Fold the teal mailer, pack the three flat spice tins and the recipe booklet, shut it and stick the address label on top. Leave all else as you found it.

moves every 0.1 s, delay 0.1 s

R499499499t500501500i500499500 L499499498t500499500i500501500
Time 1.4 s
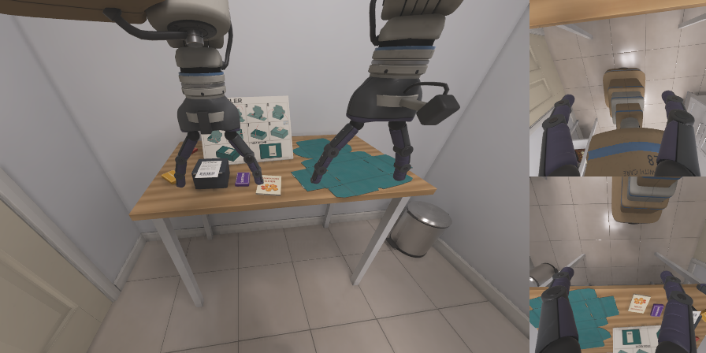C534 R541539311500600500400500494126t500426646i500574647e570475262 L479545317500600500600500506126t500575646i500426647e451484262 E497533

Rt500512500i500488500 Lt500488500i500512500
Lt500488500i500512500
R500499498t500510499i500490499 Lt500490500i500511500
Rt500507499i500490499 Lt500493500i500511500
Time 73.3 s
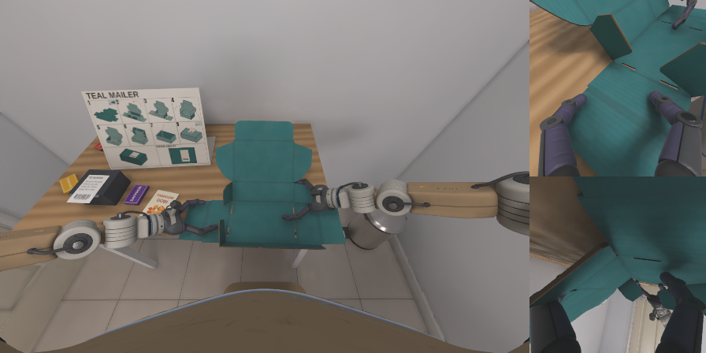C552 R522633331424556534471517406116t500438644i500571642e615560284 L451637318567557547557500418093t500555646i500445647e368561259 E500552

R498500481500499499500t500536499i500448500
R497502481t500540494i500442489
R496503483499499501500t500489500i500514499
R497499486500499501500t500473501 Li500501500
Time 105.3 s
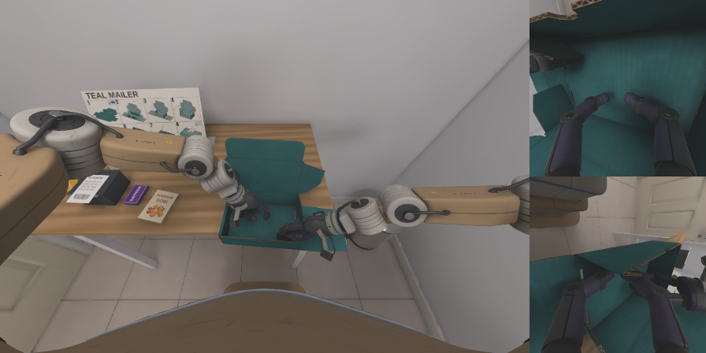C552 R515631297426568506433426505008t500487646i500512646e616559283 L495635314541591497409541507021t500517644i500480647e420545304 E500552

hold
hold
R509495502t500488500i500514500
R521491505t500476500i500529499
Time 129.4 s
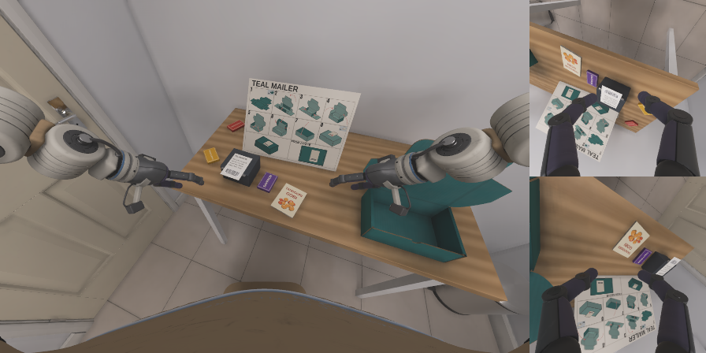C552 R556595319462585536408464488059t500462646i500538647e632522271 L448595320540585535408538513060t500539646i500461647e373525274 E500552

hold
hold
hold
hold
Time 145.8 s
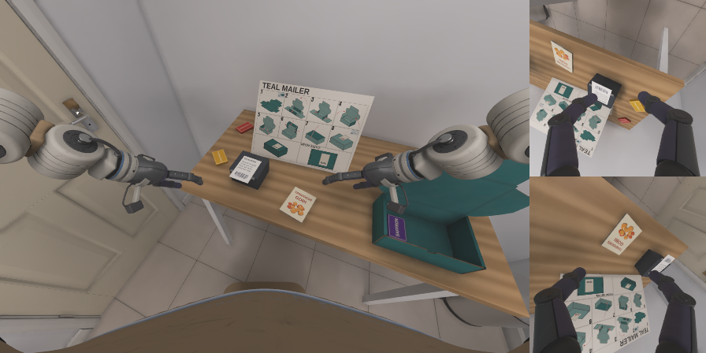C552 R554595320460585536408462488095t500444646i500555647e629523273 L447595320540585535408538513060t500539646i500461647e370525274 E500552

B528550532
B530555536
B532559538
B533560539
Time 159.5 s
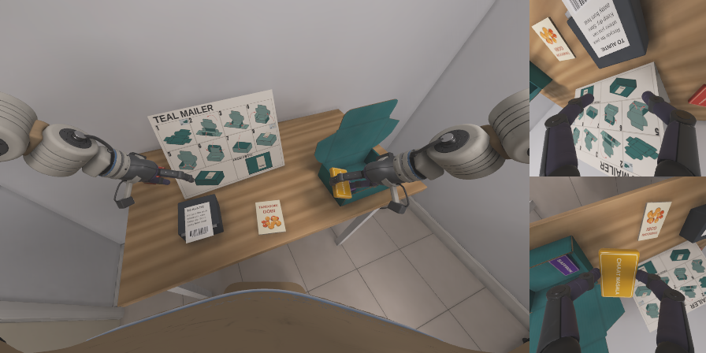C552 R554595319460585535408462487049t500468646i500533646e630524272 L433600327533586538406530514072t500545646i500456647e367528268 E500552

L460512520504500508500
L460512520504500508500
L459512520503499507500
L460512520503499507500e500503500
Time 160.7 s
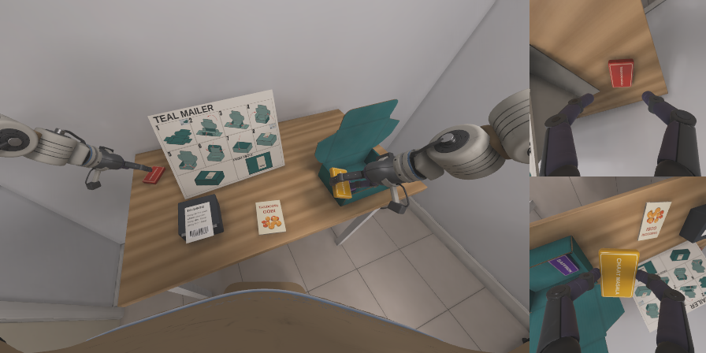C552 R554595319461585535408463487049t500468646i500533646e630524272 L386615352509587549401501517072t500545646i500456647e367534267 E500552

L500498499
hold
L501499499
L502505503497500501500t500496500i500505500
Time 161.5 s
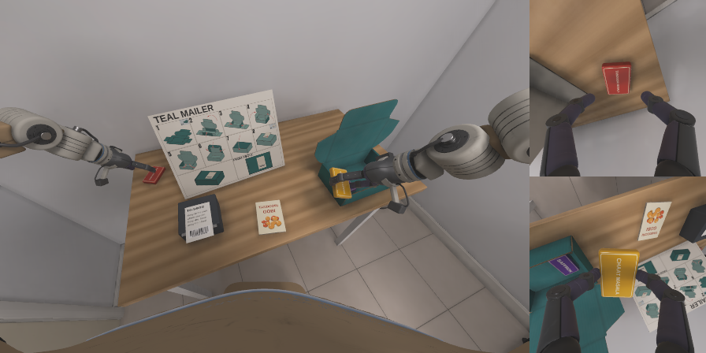C552 R555595319461585535408463488049t500468646i500533646e630524272 L386625358506592538401500515069t500543646i500457647e377537281 E500552

L502520508496499501500
L500515502
L500513500
L500511500
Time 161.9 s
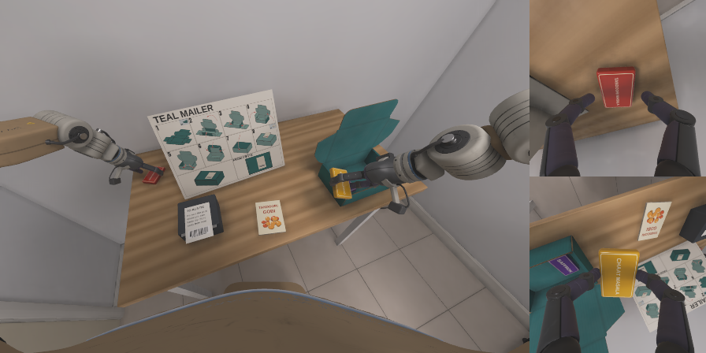C552 R554595319461585536408463487049t500468646i500533646e630524272 L387633361505594534401500514070t500543646i500457647e383542287 E500552

L501509500
L501505500
hold
L500498498
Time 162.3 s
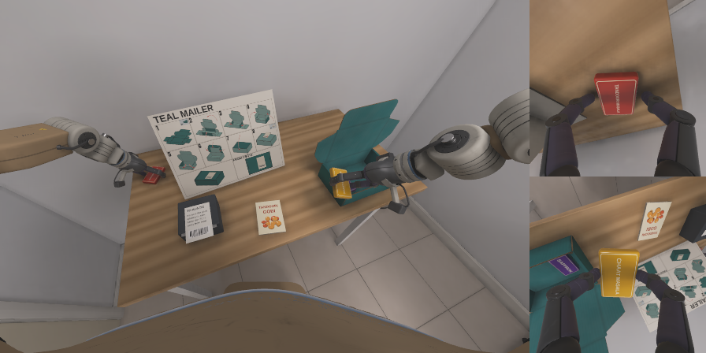C552 R554595319461585535408462487049t500468646i500533646e630524272 L387636361505594534401500514070t500543646i500457647e384544287 E500552

hold
Lt500497500i500503500
Lt500495500i500505500
hold
Lt500495500i500505500
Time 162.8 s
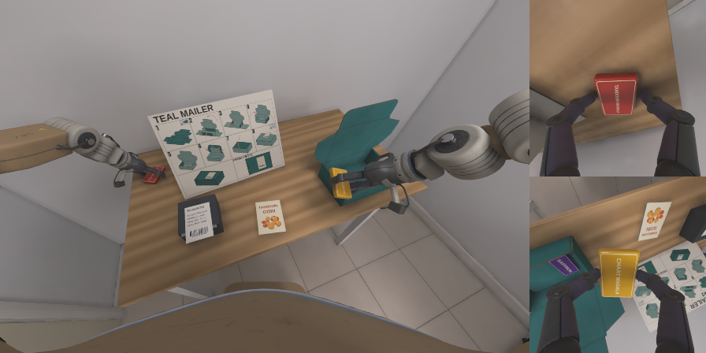C552 R554595319461585535408462487049t500468646i500533646e630524272 L387636361505594534401500514063t500540646i500460647e384544287 E500552

Lt500495500i500505500
Lt500495500i500505500
Lt500495500i500505500
Lt500495500i500506500
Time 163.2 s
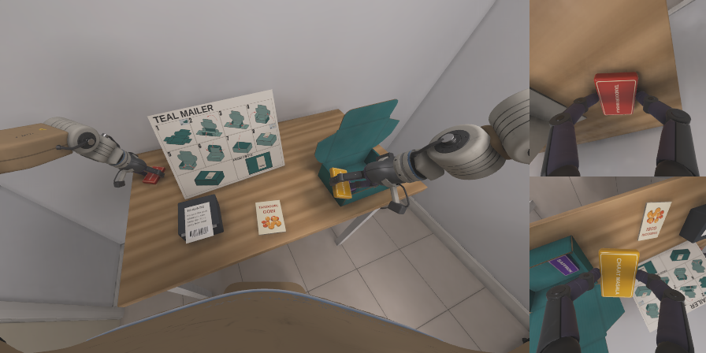C552 R554595319461585535408462487049t500468646i500533646e630524272 L387636361505594534401500514052t500534646i500465647e384544287 E500552

Lt500495499i500508498
Lt500489497i500518496
Lt500483495i500527492
Li500525493
Lt500482495i500527492
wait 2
R508501506499499498500 L500494498
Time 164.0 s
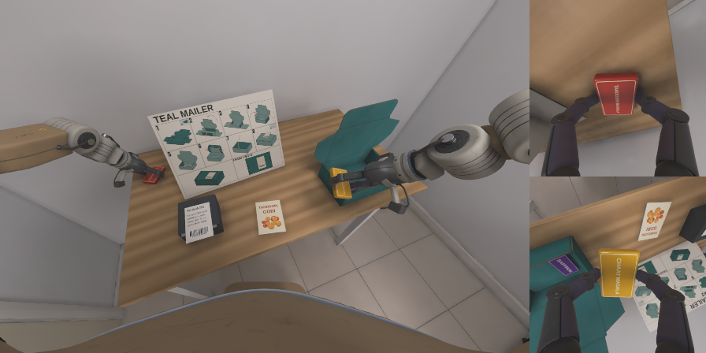C552 R554595319461585535408462487049t500468646i500533646e630524272 L387636361505594534401500514049t500532646i500467647e384544287 E500552

R518504514499497495500 L500488498
R528507523498495492500 L500478498
R535509529497494490500 L501469496499500500500
R539510533497494489500 L502463492
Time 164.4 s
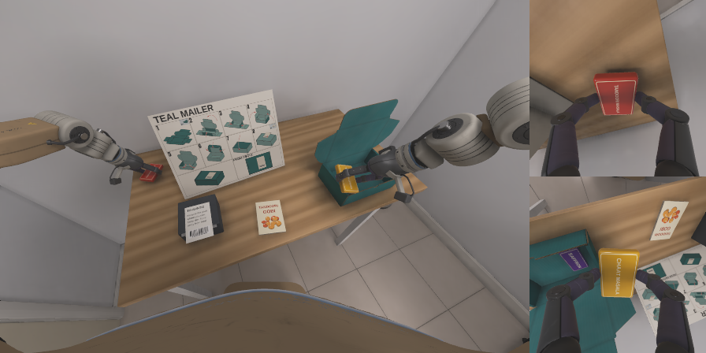C552 R565598328467590530406472482049t500468646i500533646e629524273 L386628360505594534401500514049t500532646i500467647e382539286 E500552

R539510533497494489500 L504463488500500499500
R539510533497493489500 L507466476500500496500e480479480
R538510532497493489500 L512472464500500494500
R538510532498494488500 L515474457500500493500
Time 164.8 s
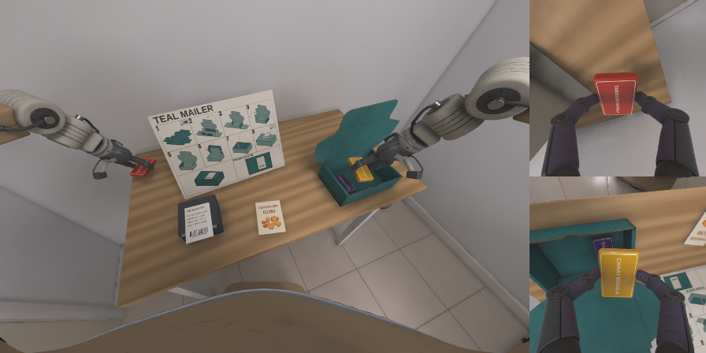C552 R582604343478595522405484474049t500468646i500533646e623524280 L390615351509593535401504514049t500532646i500467647e372531276 E500552

R538512532498494488500 L516476455500500493500
R535517530498494489500 L520477457499500493500
R530524526498495491500 L525479459499500492500
R520532517499497493500 L533480465499500491500
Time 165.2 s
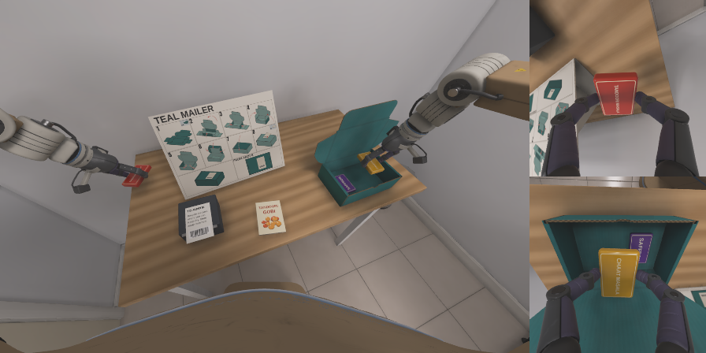C552 R597612355490598516406496466049t500468646i500533646e611526292 L398606334518592535402514513049t500532646i500467647e364530261 E500552

R510537508 L540483472500500492500
R505541502501500498500 L546486479500500492500
R502540500 L550489485499500492500
R500532499 L552490489499500492500e510493519
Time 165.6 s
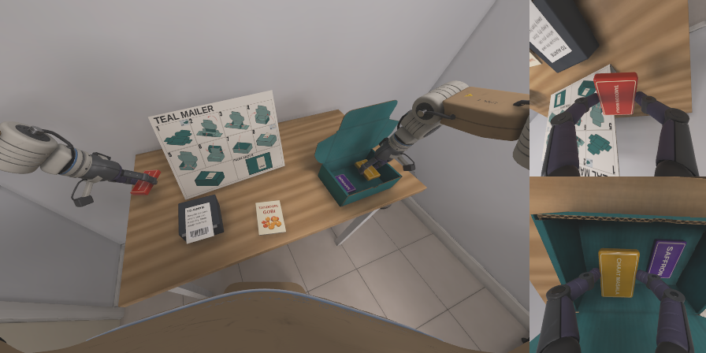C552 R600628358493599516406499465049t500468646i500533646e605537296 L416600325527589535404524513049t500532646i500467647e363530259 E500552

R500521499e492514504 L552491491500500493500
R500512498 L551491491500500493500
R500506498 L551491491500501493500
R500503497 L543492492500501494500
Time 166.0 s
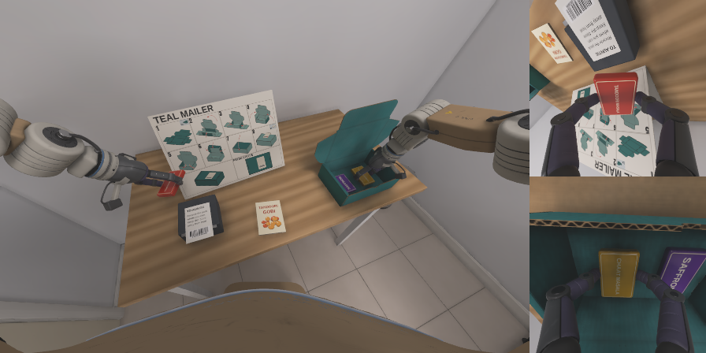C552 R600635358494598516406500465049t500468646i500533646e603541296 L438597322536586536407533513049t500532646i500467647e368526269 E500552

L532493493500500495500
L517496496
L506498498
hold
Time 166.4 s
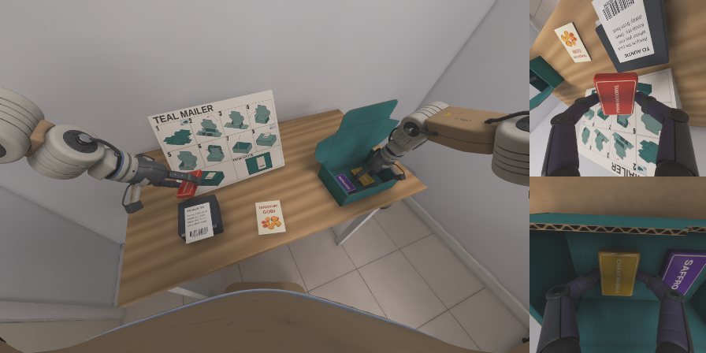C552 R600635358494598516406500465049t500468646i500533646e603541296 L447595320539585535408537513049t500532646i500467647e371525273 E500552

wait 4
R499499498
hold
hold
R500499498
Rt500513497i500480495
Rt500504499i500493499
Rt500499500i500501500
Rt500497500i500503500
Rt500496500i500505500
Rt500493500i500507500
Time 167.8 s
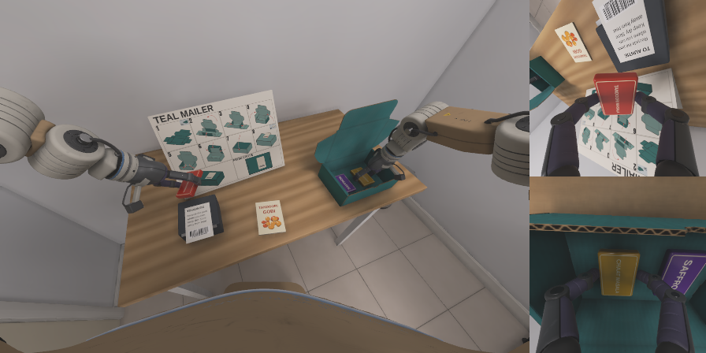C552 R600636358494598516406500465054t500464646i500536646e603541296 L447595320539585535408537513049t500532646i500467647e371525273 E500552

Rt500495500
Ri500505500
Ri500502500
Ri500499500
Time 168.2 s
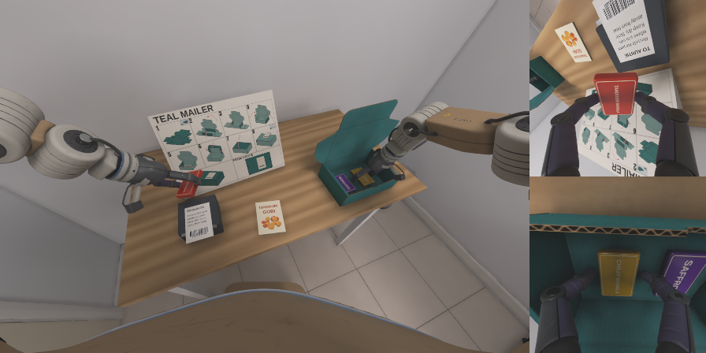C552 R600636358494598516406500465066t500459646i500542646e603541296 L447595320539585535408537513049t500532646i500467647e371525273 E500552

R500497498
R500488498
R500477498
R500464498 L500498498
R499455497
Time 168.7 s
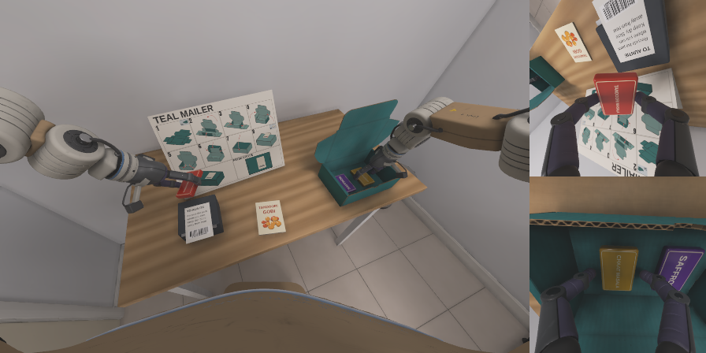C552 R600630358494598517406500465065t500459646i500541646e606535295 L447595320539585535408537513049t500532646i500467647e371525273 E500552

R495451494500500501500
R489454489500501503500
R480464481501504506500
R472474473502505508500
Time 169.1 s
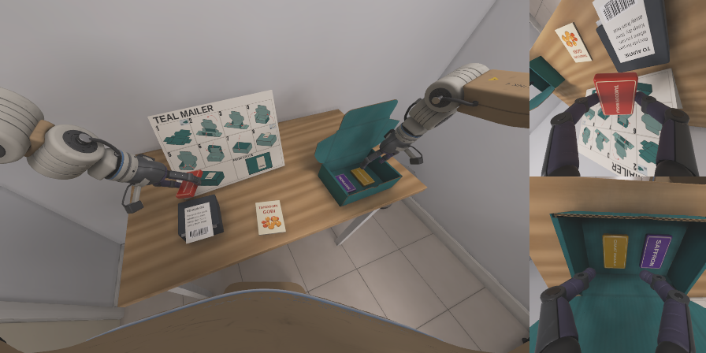C552 R597611355491598518406498466065t500459646i500541646e613524289 L447595320539585535408537513049t500532646i500467647e371525273 E500552

R467482469503506510500e525493478
R464487467503506511500e522498479
R463489467502506511500
R463489467502506511500
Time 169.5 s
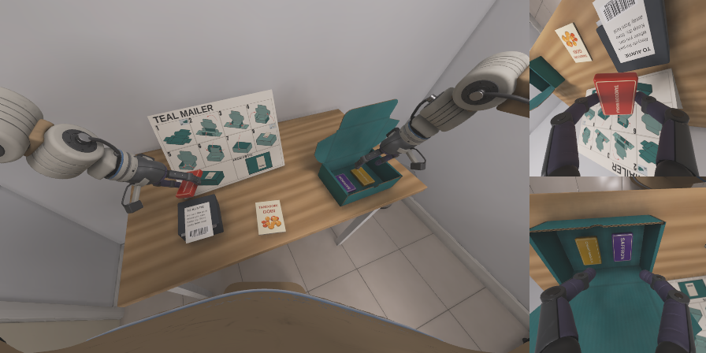C552 R582603343480595524404487474065t500459646i500541646e624523280 L447595320539585535408537513049t500532646i500467647e371525273 E500552

R463489467502506511500
R463489466503506511500
R464489467503506511500
R464489467502506511500
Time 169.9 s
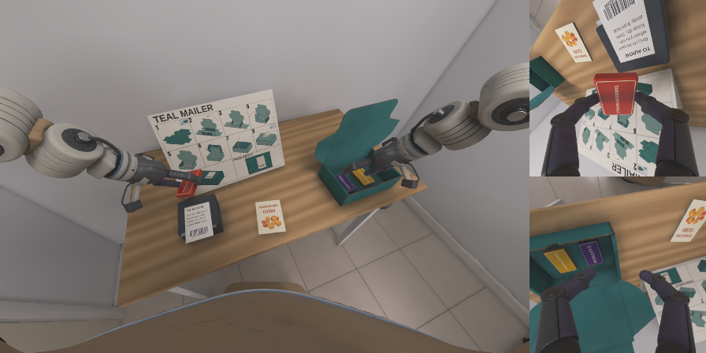C552 R567598330469590531405474482065t500459646i500541646e629525273 L447595320539585535408537513049t500532646i500467647e371525273 E500552

R470490473502505509500
R475492479502504508500
R486495487
hold
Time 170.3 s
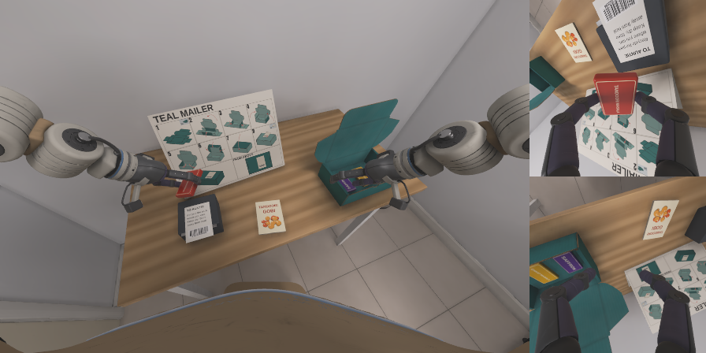C552 R555595320461585536408463488065t500459646i500541646e630525272 L447595320539585535408537513049t500532646i500467647e371525273 E500552

hold
hold
hold
R500499499
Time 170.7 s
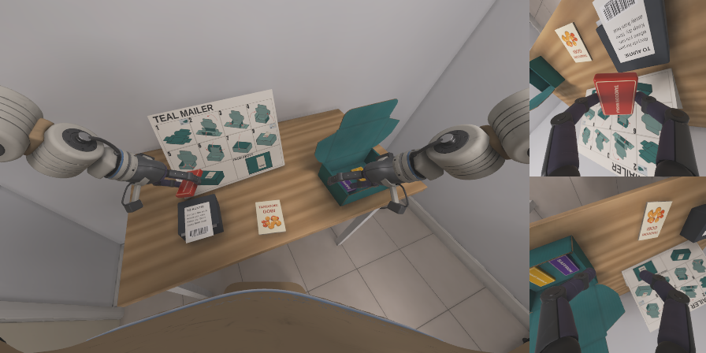C552 R554595319461585536408463488065t500459646i500541646e630525272 L447595320539585535408537513049t500532646i500467647e371525273 E500552

R500499500
hold
hold
hold
B500498501
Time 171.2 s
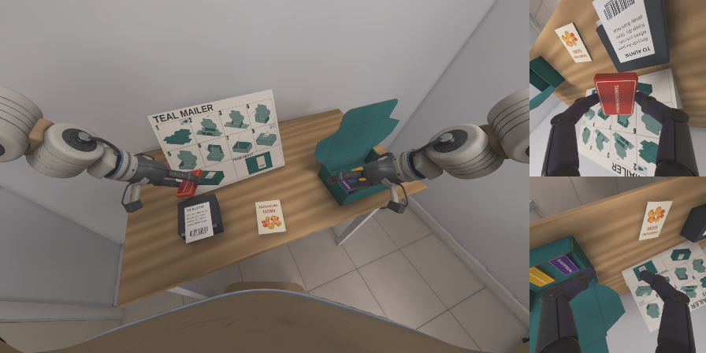C552 R554595320461585536408463488065t500459646i500541646e630525272 L447595320539585535408537513049t500532646i500467647e371525273 E500552

B500493503
B500486505
B500477508
B500469512
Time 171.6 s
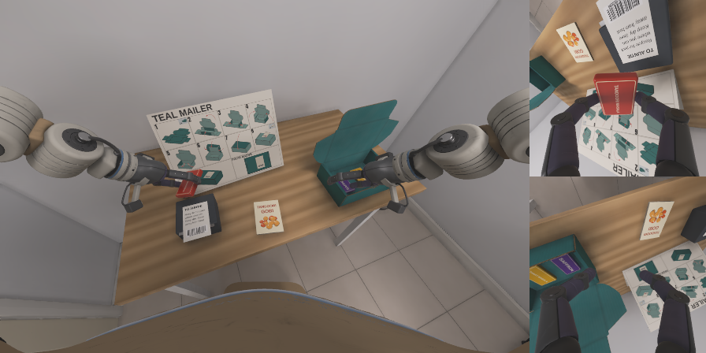C552 R555595320461585536408463488065t500459646i500541646e631526272 L447595320540585535408538513049t500532646i500467647e372525274 E500552

B500462515
B500455517
B500450519
B500445521
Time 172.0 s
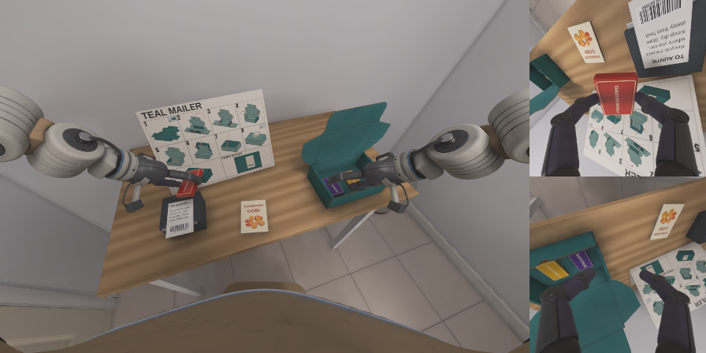C552 R555595320461585536408463488065t500459646i500541646e631526272 L447595320539585535408537513049t500532646i500467647e371525274 E500552

B500440523
B501434525
B501432525
B500430526
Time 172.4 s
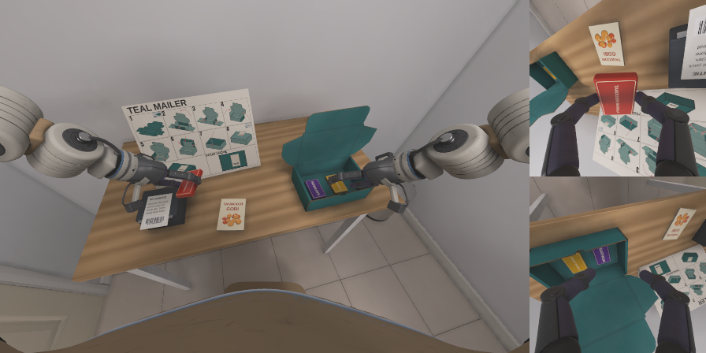C552 R555595320461585536408463488065t500459646i500541646e630525272 L447595320539585535408537513049t500532646i500467647e371525274 E500552

B500428527
B501428528
B501427528
B501429527
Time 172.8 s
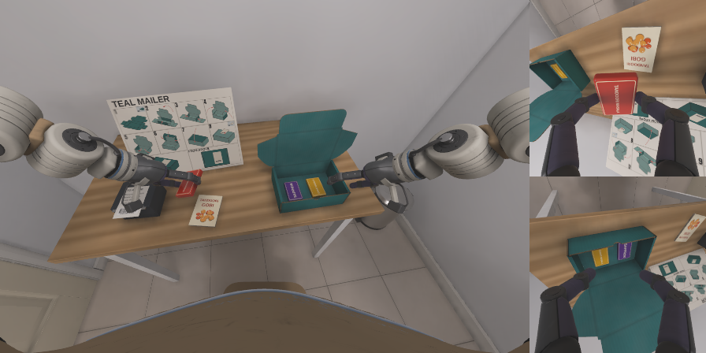C552 R554595320461585536408463488065t500459646i500541646e630525273 L447595320539585535408537513049t500532646i500467647e371525274 E500552

B501432526
B501435525
B500438523
B500443521
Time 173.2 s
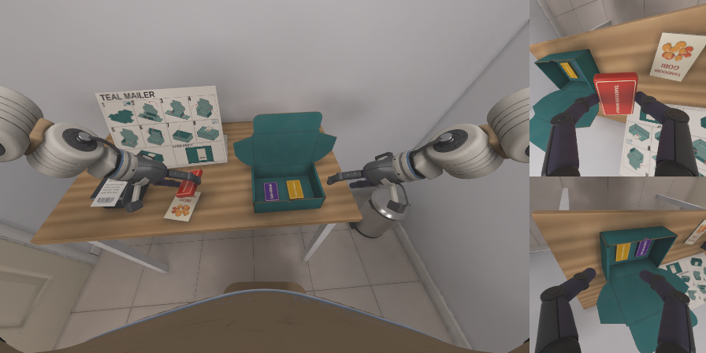C552 R554595320461585536408463488065t500459646i500541646e630525272 L447595320539585535408537513049t500532646i500467647e370525273 E500552

B500448520
B500454518
B500461515
B500466513
